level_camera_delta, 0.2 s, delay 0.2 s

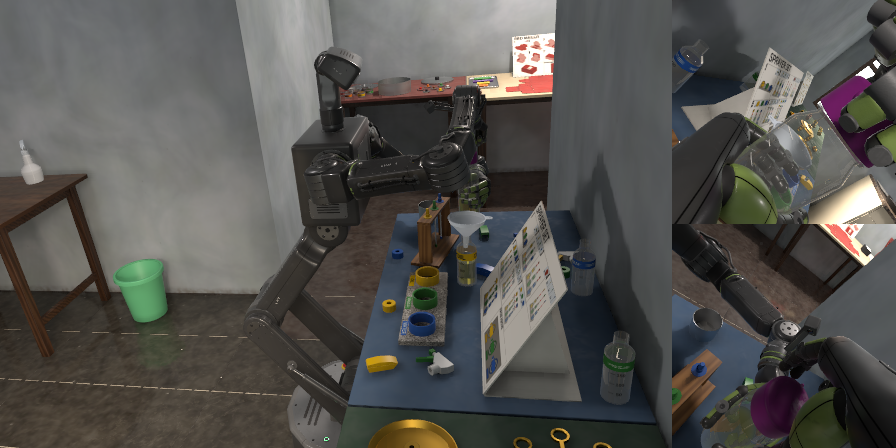R 320 526 1549, -1 100 2, 32 -2 95, 80, tips 15 -1 124, 24 94 126, 7 94 125, -10 40 66, -22 39 60. L 298 622 1516, -79 3 -61, -61 -3 79, 24, tips 14 -13 123, 22 -58 126, 5 -47 124, -13 -55 121, -29 -72 109. Base. Camera 1642, -5 41 91, 99 11 0

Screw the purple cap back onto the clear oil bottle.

R500500500500500500484t500514501i500489500m500488501r500500499l500500500 L499499500500500500486t504461491i496531487m500504498r500503499l499502500 B500500500
